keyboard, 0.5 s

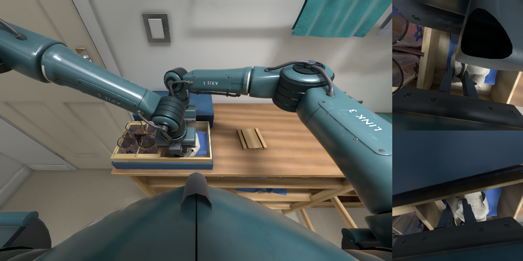R -57 392 327, 0 98 -21, 100 0 -1, 22. L -57 391 260, 1 98 21, 100 -1 0, 23. Base. Head 0 48. Camera 426, 0 74 67, 100 0 0

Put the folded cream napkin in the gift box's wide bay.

R> a8 z14 L> a9 r1 z13
